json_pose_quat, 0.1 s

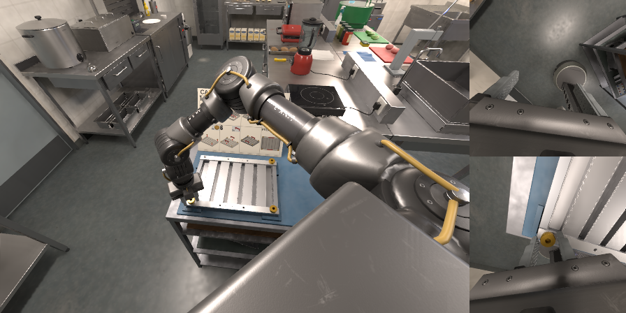R 496 -108 67, 0 0 -100, -18 -98 0, 36. L 418 476 326, 0 0 -100, 0 -100 0, 110. Base. Head -35 48. Camera 115 -45 701, 55 -38 -74, -57 -82 0
{"right": {"position": [0.496, -0.108, 0.067], "rotation": [0.001, 0.996, -0.089, 0.001], "gripper": 0.036}, "left": {"position": [0.418, 0.476, 0.326], "rotation": [0.000, 1.000, -0.002, 0.000], "gripper": 0.110}, "base": [0.000, 0.000, 0.000], "head": [-0.611, 0.838]}

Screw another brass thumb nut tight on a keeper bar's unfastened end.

{"right": {"position": [0.496, -0.109, 0.066], "rotation": [0.001, 0.986, 0.167, 0.001]}, "left": {"position": [0.418, 0.475, 0.325], "rotation": [0.000, 1.000, -0.002, 0.001]}}
